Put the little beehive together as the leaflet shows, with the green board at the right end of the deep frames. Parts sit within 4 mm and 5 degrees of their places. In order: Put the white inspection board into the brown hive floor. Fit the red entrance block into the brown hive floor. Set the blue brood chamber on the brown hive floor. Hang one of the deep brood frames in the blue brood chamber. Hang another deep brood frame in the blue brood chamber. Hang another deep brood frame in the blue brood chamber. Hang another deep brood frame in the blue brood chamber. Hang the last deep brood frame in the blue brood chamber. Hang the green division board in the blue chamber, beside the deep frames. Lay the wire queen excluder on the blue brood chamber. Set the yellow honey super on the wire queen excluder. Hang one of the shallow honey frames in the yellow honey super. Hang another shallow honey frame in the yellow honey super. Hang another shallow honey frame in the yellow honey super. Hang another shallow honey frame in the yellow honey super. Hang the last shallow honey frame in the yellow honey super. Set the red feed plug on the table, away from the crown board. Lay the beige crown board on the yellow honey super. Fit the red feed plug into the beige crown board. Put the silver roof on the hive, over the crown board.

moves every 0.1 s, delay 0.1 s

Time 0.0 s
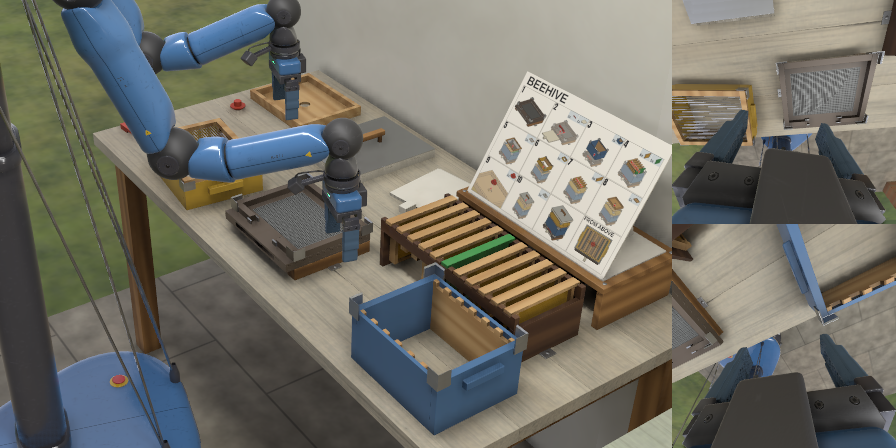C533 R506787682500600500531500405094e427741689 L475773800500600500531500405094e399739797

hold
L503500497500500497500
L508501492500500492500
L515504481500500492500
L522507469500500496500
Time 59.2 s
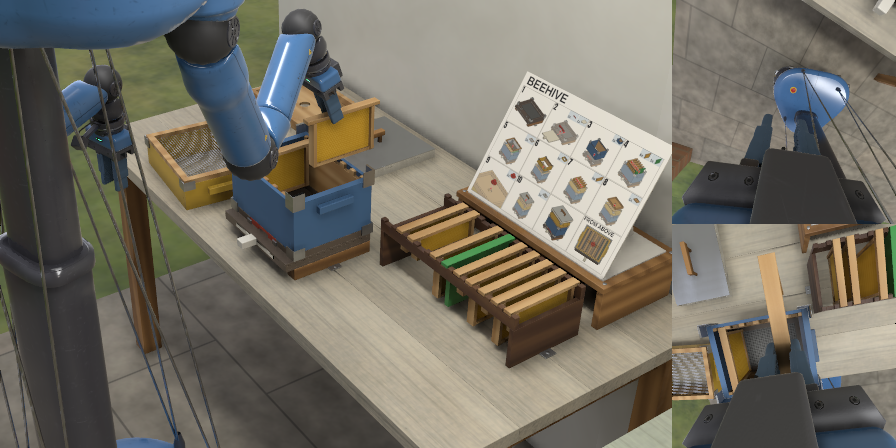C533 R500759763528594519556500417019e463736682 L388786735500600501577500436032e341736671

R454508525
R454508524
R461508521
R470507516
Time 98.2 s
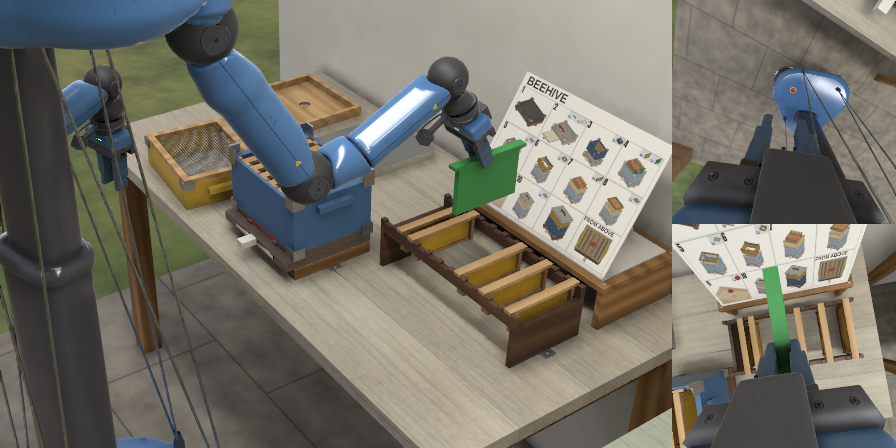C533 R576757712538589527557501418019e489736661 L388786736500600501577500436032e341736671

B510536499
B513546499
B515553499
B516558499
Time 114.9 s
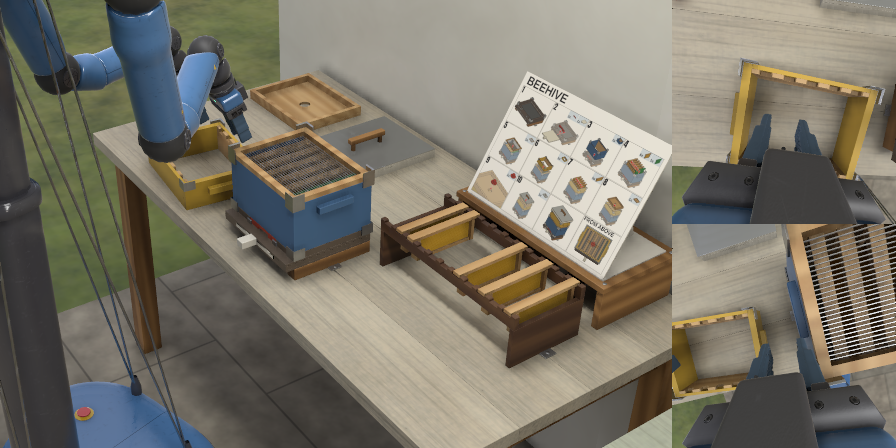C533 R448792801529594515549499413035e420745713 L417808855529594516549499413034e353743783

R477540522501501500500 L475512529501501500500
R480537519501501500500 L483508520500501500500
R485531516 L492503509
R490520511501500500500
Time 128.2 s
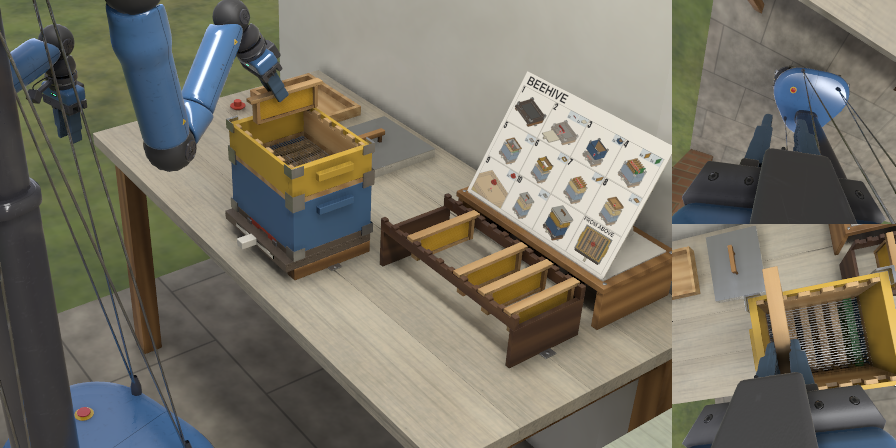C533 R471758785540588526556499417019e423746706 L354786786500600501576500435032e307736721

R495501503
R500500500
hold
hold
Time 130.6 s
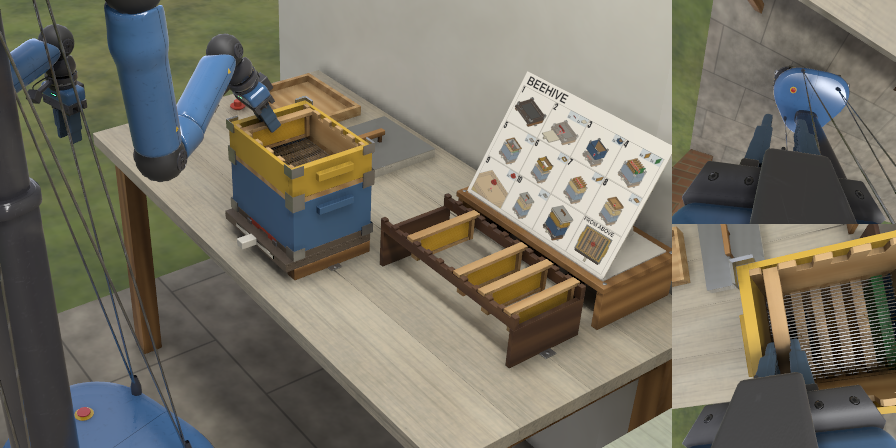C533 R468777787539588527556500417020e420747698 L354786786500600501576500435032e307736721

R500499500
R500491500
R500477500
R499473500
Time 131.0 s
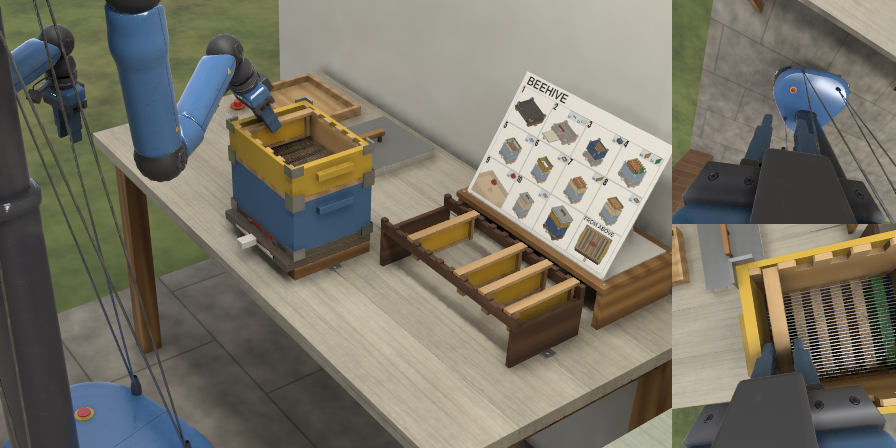C533 R468776787539588527556500417027e420748698 L354786786500600501576500435032e307736721

R499479500
R500488500
hold
hold
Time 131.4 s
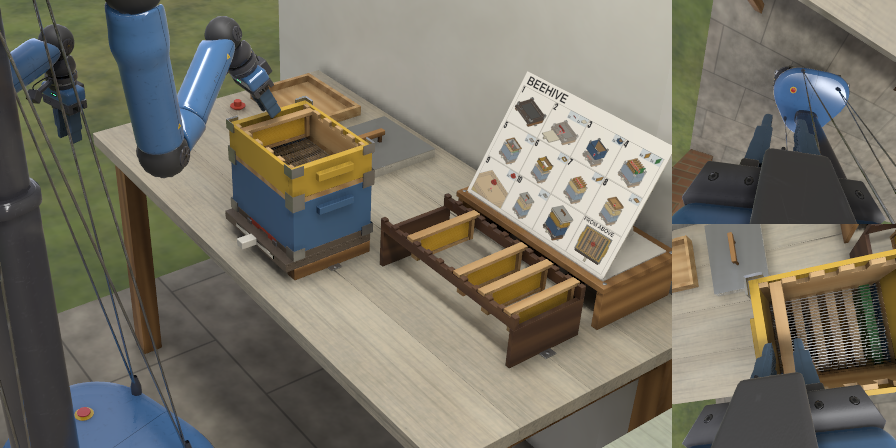C533 R468767787539588527556500417027e421747701 L354786786500600501576500435032e307736721

R500499500
hold
B500499500
B498494500
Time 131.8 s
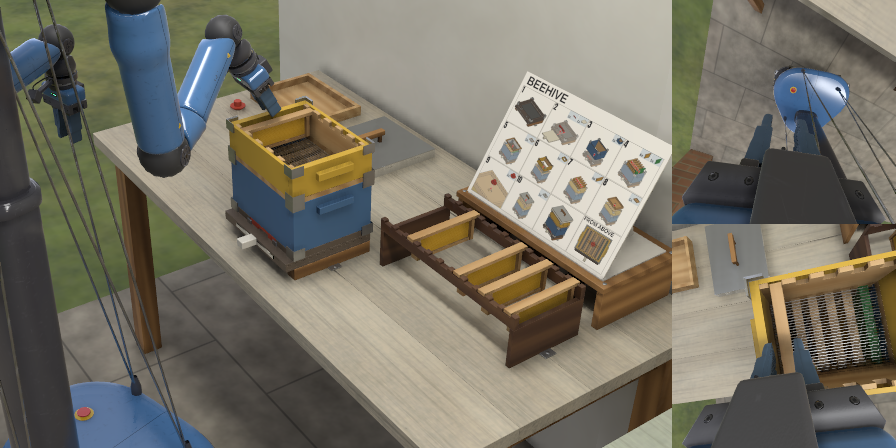C533 R468767787539588527556500417027e421747701 L354786786500600501576500435032e307736721

B496486500
B494478500
B493472500
B491466500
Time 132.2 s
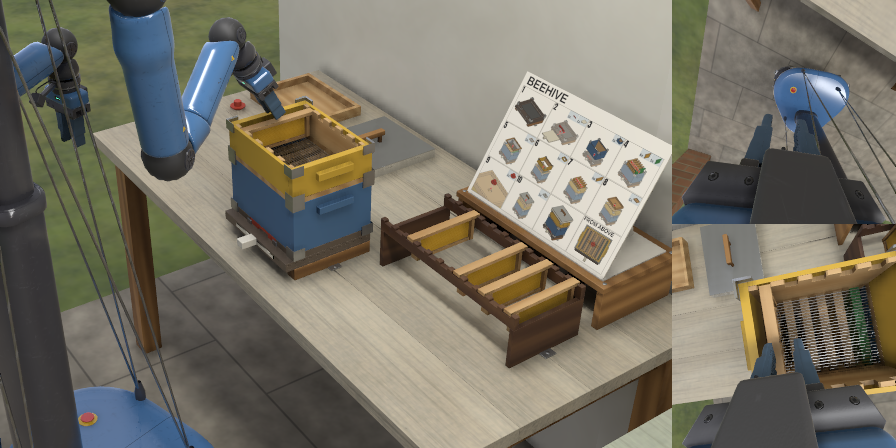C533 R472767781539588527556500417027e424747697 L358786780501600500576500435032e310736716

B490461500
B489457500
B488454499
B487453499
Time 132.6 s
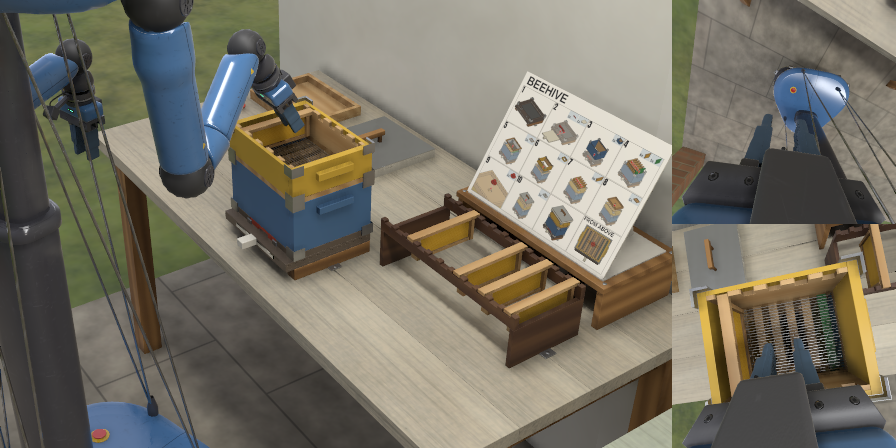C533 R483767766539588527556500417027e434747683 L369786765500600500576500435032e320736702

B487452500
B488452500
B488454500
B488457500
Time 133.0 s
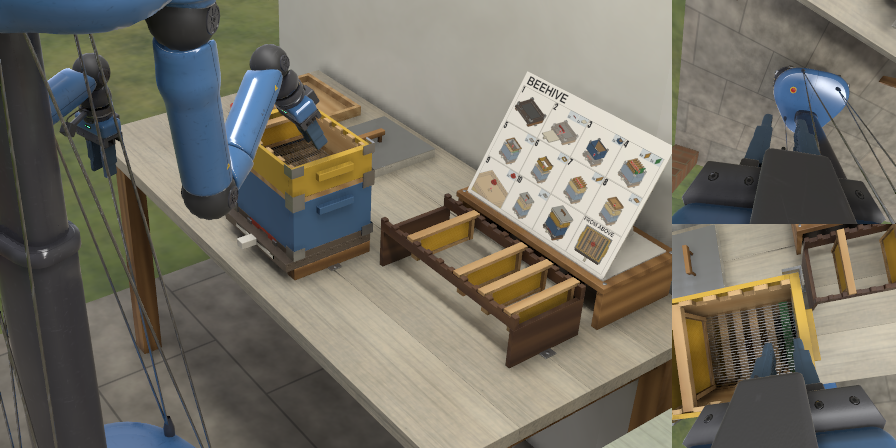C533 R495767747539588527556500417027e446747664 L381786747500600501576500435032e333736684

B489461499
B491465499
B493471500
B494478500
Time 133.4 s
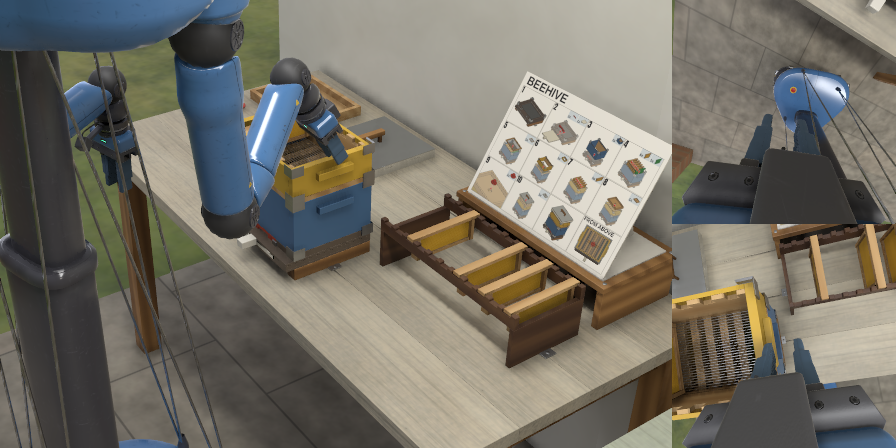C533 R505767732539588527556501417027e457747649 L391786732500600501576500435032e343736669

B496485500
B498491500
hold
hold
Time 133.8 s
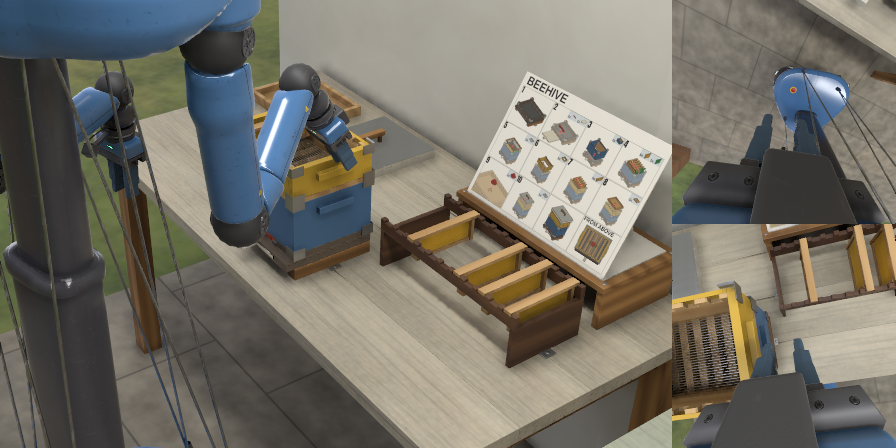C533 R509767727539588527556501417027e461747643 L395786727500600501576500435032e348736663

R499500501
hold
hold
hold
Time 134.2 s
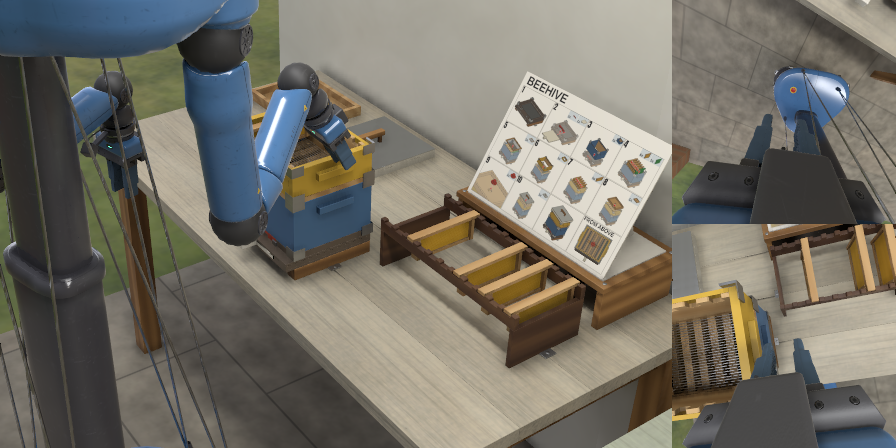C533 R508767728539588527556500417027e461747643 L394786728500600500576500435032e348736663

R513506501
R526513504
R536521506
R542527507
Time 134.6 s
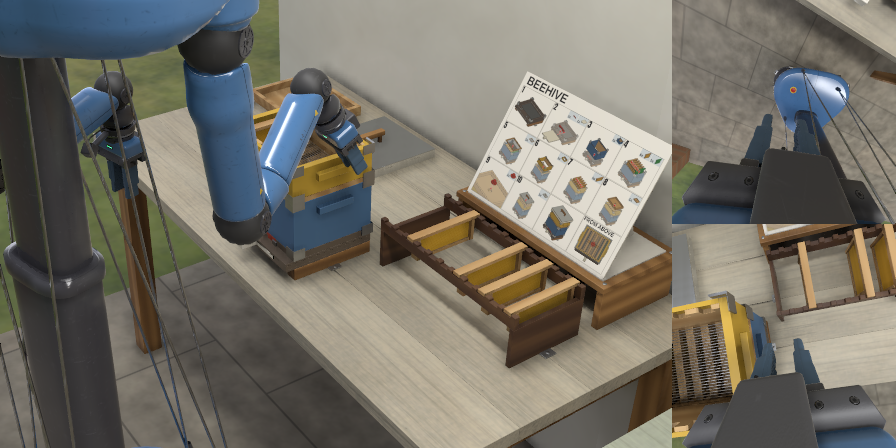C533 R516771729539588527556500417027e462747644 L395786728500600501576500435032e348736663

R544529507
R544529506
R544529505
R543529506
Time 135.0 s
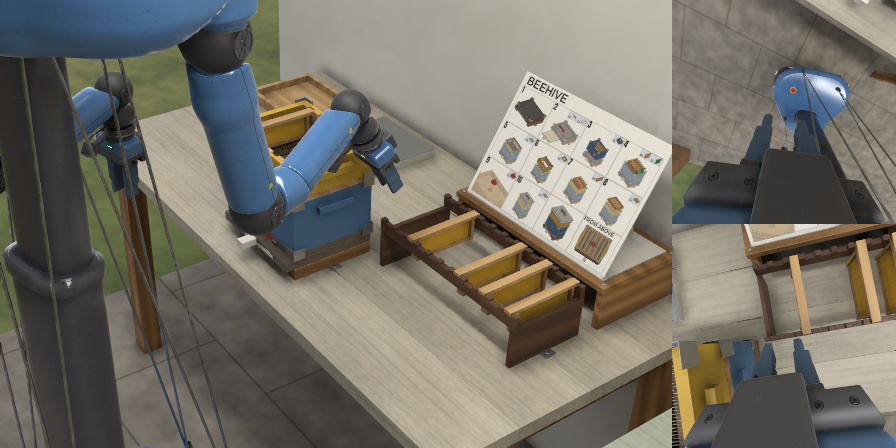C533 R536784732539588527556500417027e468745649 L395786728500600501576500435032e348736663

R543529506
R542529506
R537525506
R529519504
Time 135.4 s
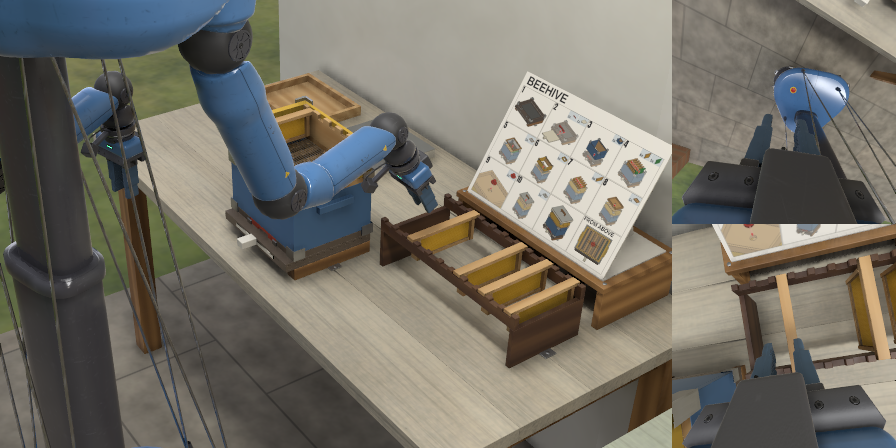C533 R554797734539588527556500417027e478741656 L395786728500600501576500435032e348736663

R516510502
hold
R500499500
hold
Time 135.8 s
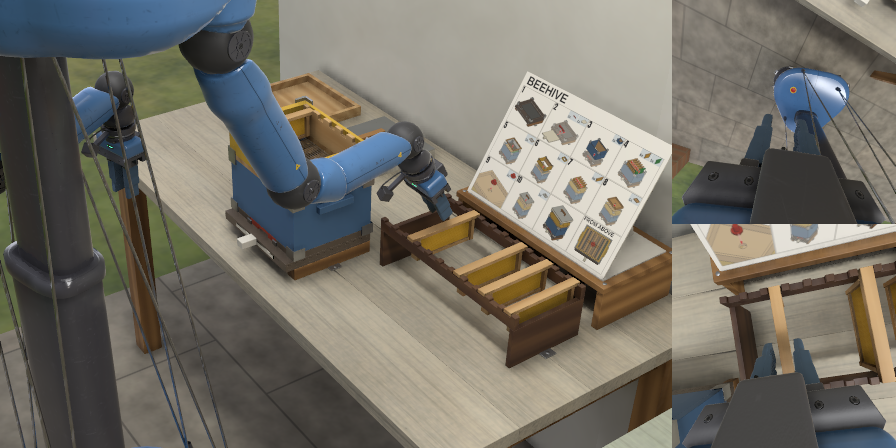C533 R560801734539588527556500417027e484739660 L395786728500600501576500435032e348736663

R500502500
R500513502
R499525503
R499528502
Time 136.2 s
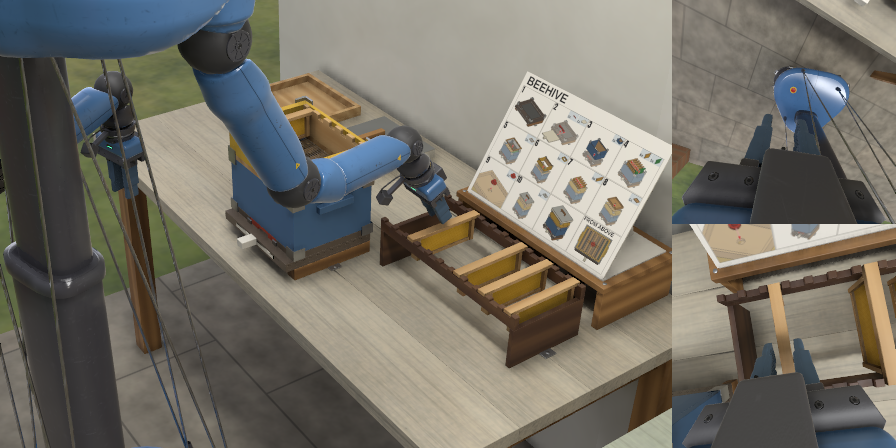C533 R560805735539588527556500417027e484738661 L395786728500600501576500435032e348736663

R499524500499500500500
R499513499
R499504499
hold
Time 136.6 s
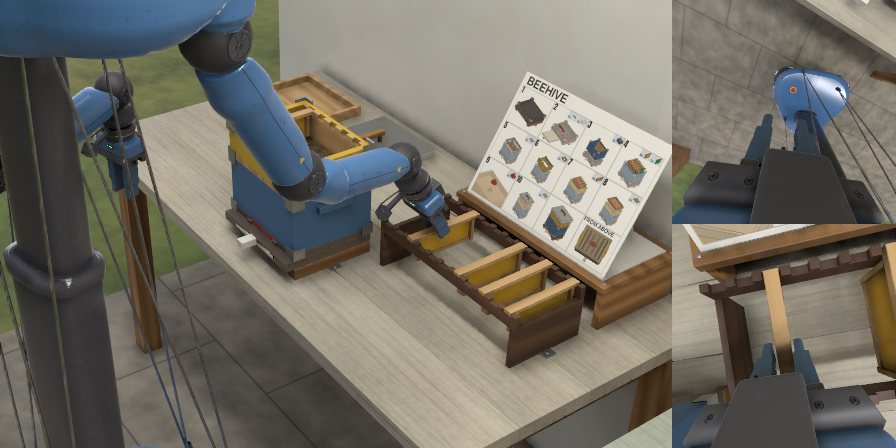C533 R560813735539588526556500417027e486736663 L395786728500600501576500435032e348736663

R500500500500500500473
hold
hold
hold
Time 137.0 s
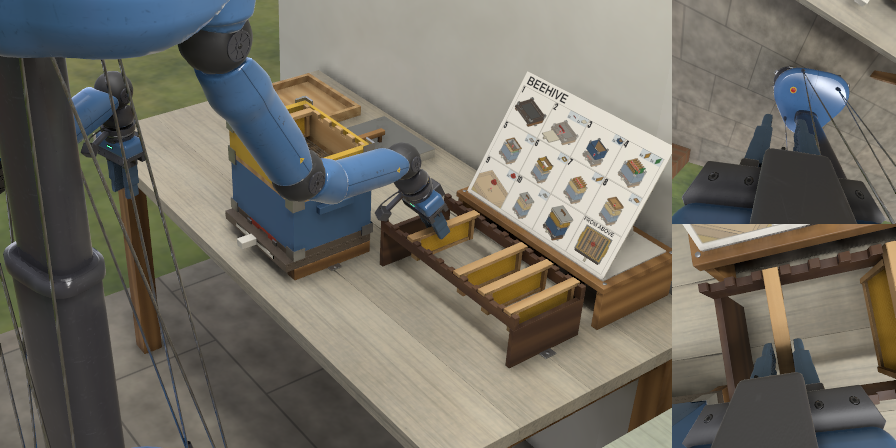C533 R560813735539588526556500417027e486736663 L395786728500600501576500435032e348736663

hold
hold
R500497500
R500487500
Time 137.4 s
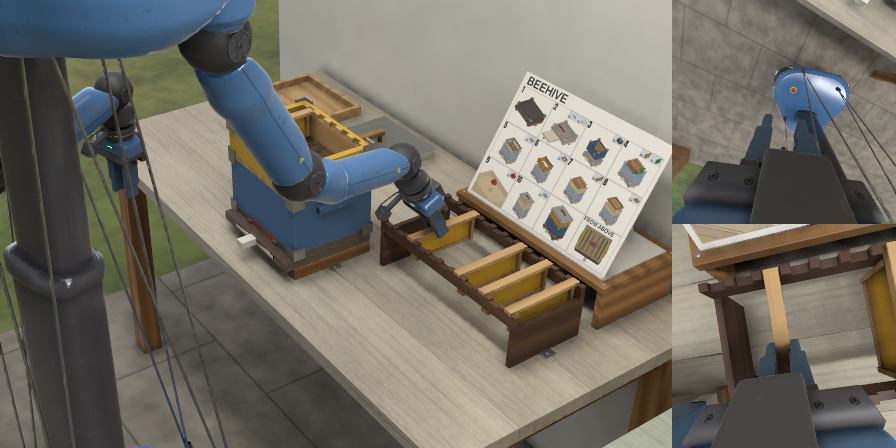C533 R560813735539588526556500417019e486736663 L395786728500600501576500435032e348736663

R500475500
R500462500
R498454500
R490453504
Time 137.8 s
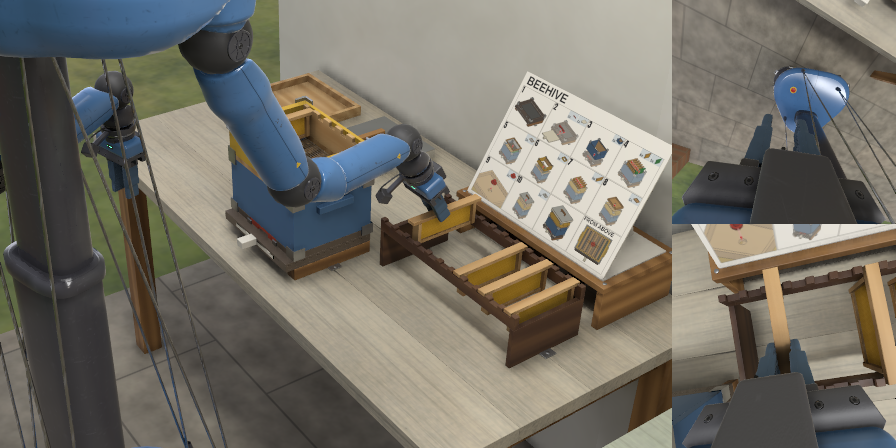C533 R560800735539588526556500417019e484738661 L395786728500600501576500435032e348736663

R480454510
R472458514
R468461515
R467461516
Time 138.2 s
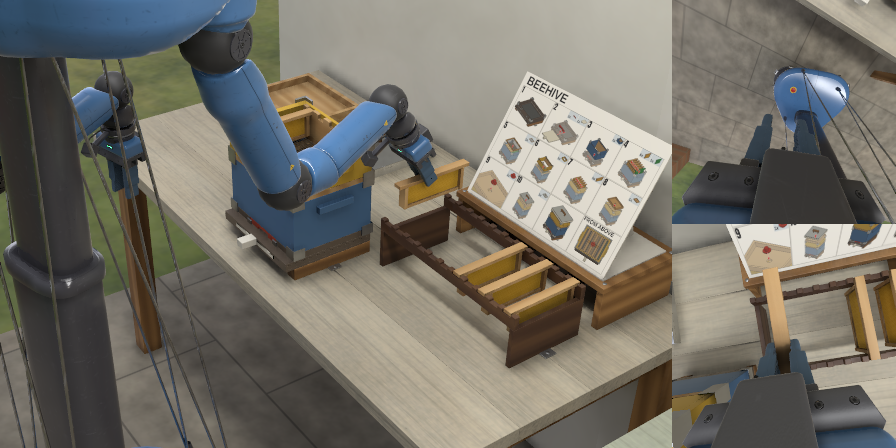C533 R550781740539588526556500417019e480739661 L395786728500600501576500435032e348736663

R467461517
R466461517
R465463517
R463468518
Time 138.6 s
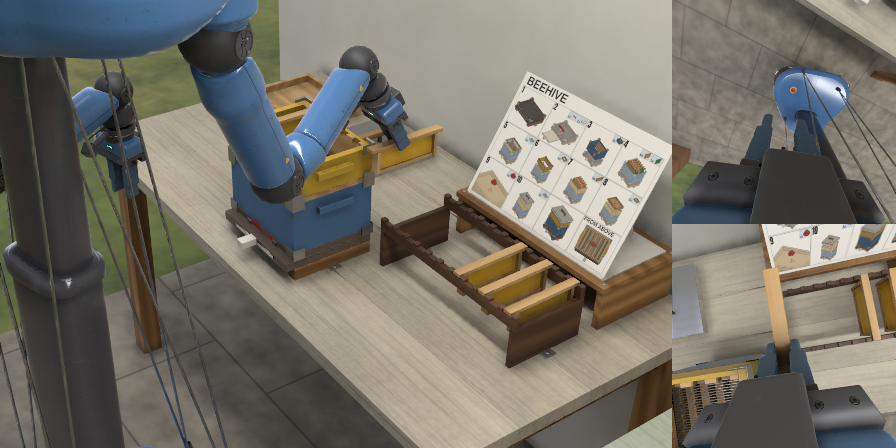C533 R536764747540588526556500417019e476739665 L395786728500600501576500435032e348736663

R459474521
R455484522
R453493523
R451499523
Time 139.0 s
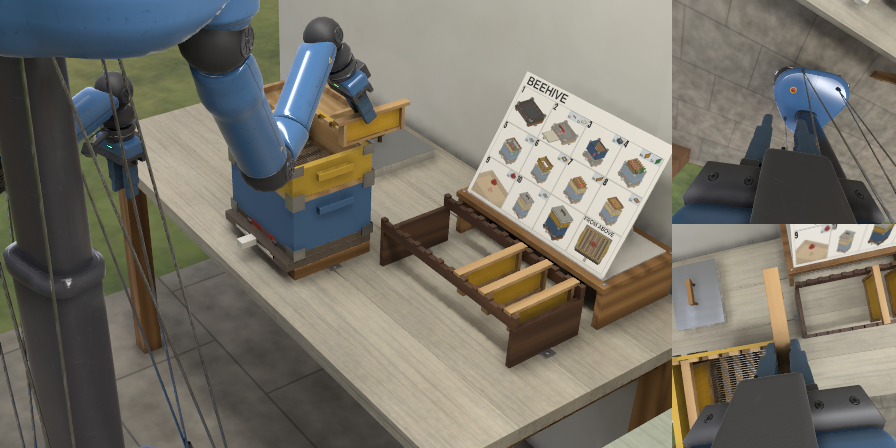C533 R517755756540588526556500417019e472737671 L395786728500600501576500435032e348736663

R452501523
R452503523
R452503523
R452503523
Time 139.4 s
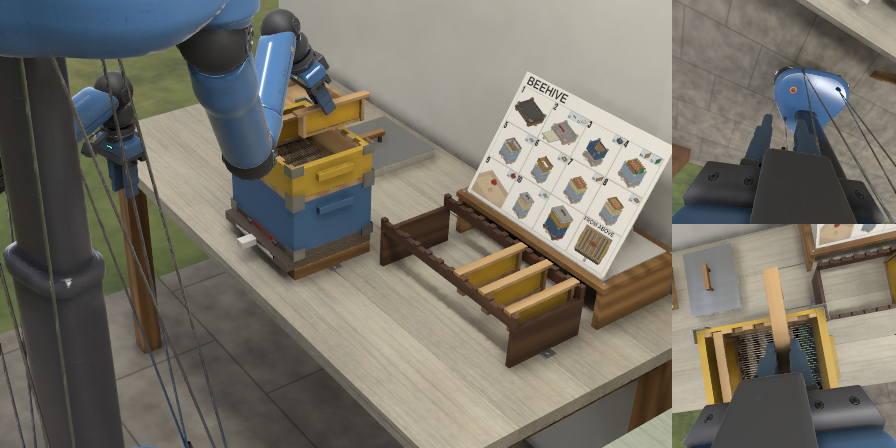C533 R496756767540588526556499417019e464734678 L395786728500600501576500435032e347736663

R453503522
R460504519
R469505514
R483503507
